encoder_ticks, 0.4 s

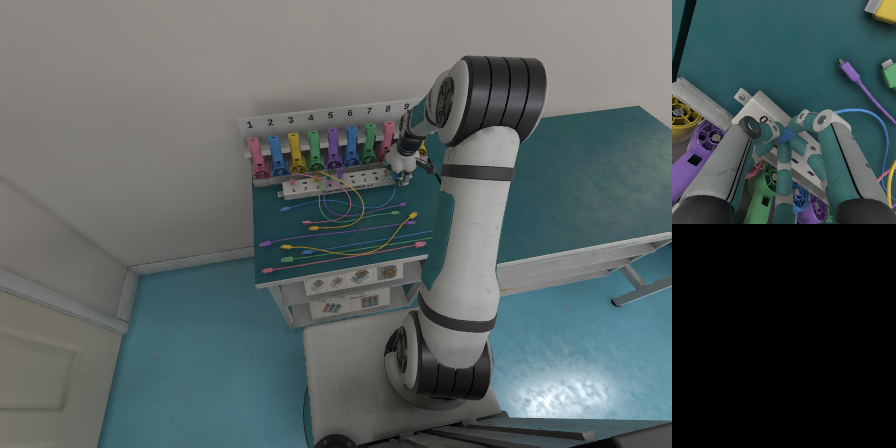R joints 15 34 100 3 31 -98, 649 -146 55, 24 -3 -97, 16 99 0, 13, tips 0 -14 146, 21 -7 145, 7 13 145, -8 12 146, -21 -6 145. Torso joints 622. Base. Head -10 56. Camera 13 174 756, 55 -10 -83, -17 -99 0
2215,2440,3190,2083,2406,933,13,0,-14,146,21,-7,145,7,13,145,-8,12,146,-21,-6,145,622,0,0,2048,1936,2682

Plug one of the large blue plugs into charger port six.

2211,2448,3182,2070,2406,946,0,0,-1,138,5,-1,136,-2,-4,134,2,-4,134,-4,-1,135,622,0,0,2048,1936,2682
